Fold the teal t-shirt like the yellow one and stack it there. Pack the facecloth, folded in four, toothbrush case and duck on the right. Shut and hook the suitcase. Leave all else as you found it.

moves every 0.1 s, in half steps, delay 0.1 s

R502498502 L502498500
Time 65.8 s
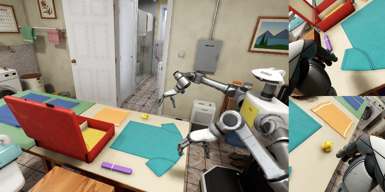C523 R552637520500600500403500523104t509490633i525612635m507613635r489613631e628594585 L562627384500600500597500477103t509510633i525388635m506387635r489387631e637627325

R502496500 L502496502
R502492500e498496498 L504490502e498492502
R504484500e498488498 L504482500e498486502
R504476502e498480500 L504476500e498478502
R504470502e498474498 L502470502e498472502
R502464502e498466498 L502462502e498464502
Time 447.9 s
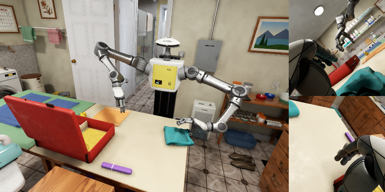C523 R464628489500600500533500406085t510500634i525602636m507602635r489543571e411540581 L574652465423564504563576487103t509510633i525388635m507388635r488387632e681600511

hold
hold
L501500502t501494501i500503500m500504500r500503500
L500502500t501492501i500504500m500506500r500505500
L500502500i500505500
L501502502t501495500i500505500m500506500r500504500
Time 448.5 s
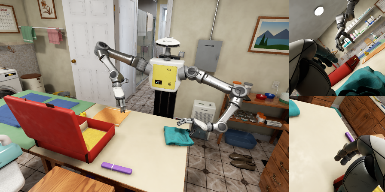C523 R464628489500600500533500405085t510500634i525602636m507602635r489543571e411540581 L574653465423564504563577487094t510503634i525393635m507393635r489391632e681601511

L503502501t501496500i500506500m500506500r500504500
L503502501t501496500i500505500m500506500r500504500
L502502499t501495500i500505500m500506500r500504500
L500502500t501495500i500505500m500505500r500504500
L501502502t501495500i500505500m500505500r500505500
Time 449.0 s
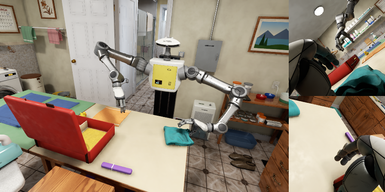C523 R464628489500600500533500405085t510500634i525602636m507602635r489543571e411540581 L575654464423564504563577487077t511496634i525402635m507402635r489398631e681601511

L503502501t501495500i500505500m500505500r500505500
L503502501t501495500i500505500m500505500r500505500
L503502501t501495500i500506500m500505500r500505500
L501502502t501495500i500505500m500505500r500505500
L503502501t501495500i500505500m500505500r500505500
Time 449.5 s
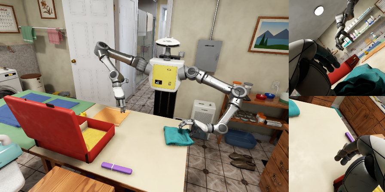C523 R464628489500600500533500405085t510500634i525602636m507602635r489543571e411540581 L575655464423564504563577487062t512489634i525410635m507410635r489406631e681602511

L502502499t501495500i500505500m500505500r500505500
L502502499t501496500i500505500m500505500r500505500
L501502502t501496500i500505500m500505500r500505500
L501502502t501496500i500505500m500505500r500505500
L501502502t501496500i500505500m500505500r500505500
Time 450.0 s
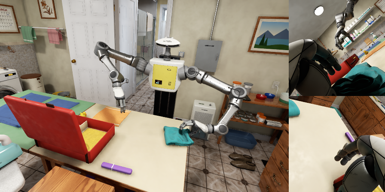C523 R464628489500600500533500405085t510500634i525602636m507602635r489543571e411540581 L576656464423564504563577487048t513483634i525418635m507418635r489414631e680602511

L503502501t501496500i500505500m500505500r500505500
L503502501t501496500i500505500m500505500r500505500
L502502499i500505500m500504500r500505500
L500502500t501497500i500505500m500504500r500505500
L501502502t500497500i500505500m500504500r500505500
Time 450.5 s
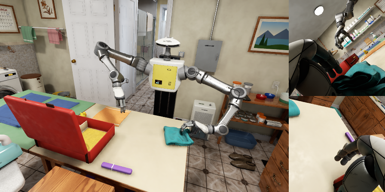C523 R464628489500600500533500405085t510500634i525602636m507602635r489543571e411540581 L576657463423564504563577487037t514479634i525425635m507424635r489421631e680603511

L501502502t501497500i500505500m500504500r500505500
L503502501t501497500i500505500m500504500r500505500
L503502501t501496500i500505500m500504500r500505500
L501502502i500505500m500504500r500505500
L500502500t501496500i500505500m500505500r500505500
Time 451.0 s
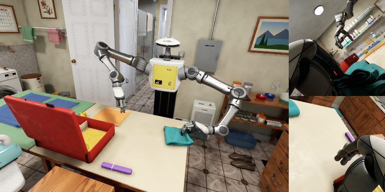C523 R464628489500600500533500405085t510500634i525602636m507602635r489543571e411540581 L577658463423564504563577487025t515474634i525433635m507431635r489429631e680604511

L500502500t501496500i500505500m500505500r500505500
L503502501i500505500m500505500r500505500
L503502501t501496500i500505500m500505500r500505500
L503502501t501496500i500505500m500505500r500506500
L501502502i500506500m500505500r500506500
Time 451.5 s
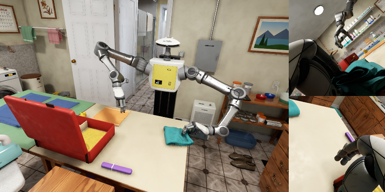C523 R464628489500600500533500405085t510500634i525602636m507602635r489543571e411540581 L577659463423564504563577487012t515468634i525441636m507439635r489437632e680604511

L501502502t501496501i500506500m500505500r500506500
L501502502t501496500i500506499m500505500r500506500
Lt501495500i500506498m500505500r500506500
Lt501494500i500504499m500505500r500506500
Lm500505500r500505500
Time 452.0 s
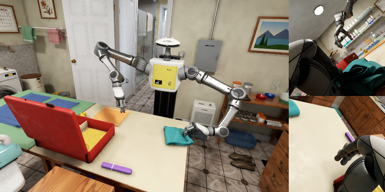C523 R464628489500600500533500405085t510500634i525602636m507602635r489543571e411540581 L577660463423564504563577487002t516464635i526447635m507446636r489446632e680605511

Lt501493500
Lt501492499
Lt501489497i498505498m500504498
Lt502482494i497510496m499506497
Lt503476492i496513495m499508496
Lt503476492
Lt503476492
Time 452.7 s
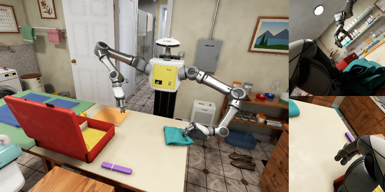C523 R464628489500600500533500405085t510500634i525602636m507602635r489543571e411540581 L577660463423564504563577487000t516463635i526448635m507447637r489449632e680604511

Lt503476491
L498494501t503476491
L496486501501500496500t503476491
L495476504499498492500t503476491
L491468505498498488500t503476491
L491464505498498488500t503476492
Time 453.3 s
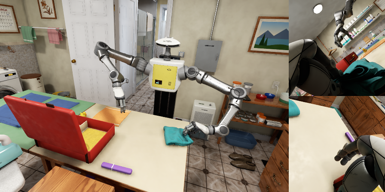C523 R464628489500600500533500405085t510500634i525602636m507602635r489543571e411540581 L577657463426567504566574488000t516463635i526448635m507447637r489449632e681600511

L489462504498500488500t503476492
L487460505497498486500t503476492
L484458503499498484500t503476492
L483456506499498484500t503476491
L480454505499498484500t503476491
